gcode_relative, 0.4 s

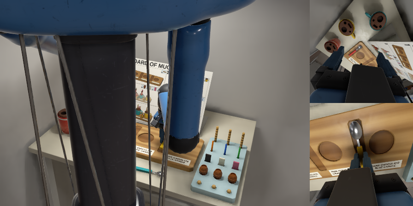R 365 -230 51, 0 1 -100, -49 -87 -1, 13. L 680 28 278, 0 0 -100, 16 -99 0, 94. Base. Camera -654 -24 843, 85 -13 -51, -14 -99 3

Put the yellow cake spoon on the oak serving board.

T1 G91 G1 X-0.1 Y0.1 Z-2.1 A-0.1 B0.0 C-0.1 S9.1
